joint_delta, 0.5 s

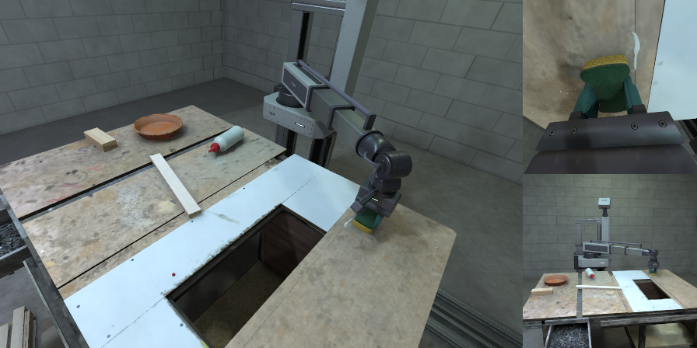R joints -55 142 142 0 -90 55, 440 560 20, 0 -1 -100, 0 -100 1, 39. Torso joints 416. Camera 1059 650 552, -62 -50 -60, -66 75 6

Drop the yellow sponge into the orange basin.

R485513513501502515499
